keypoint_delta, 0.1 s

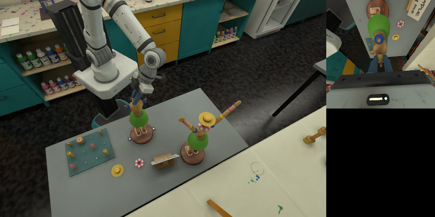R -127 595 461, -45 86 -24, 46 -1 -89, 16. Base. Camera 1662, 1 82 57, 100 -1 0

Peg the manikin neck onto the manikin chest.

R510508504488486477474486505 B500500500
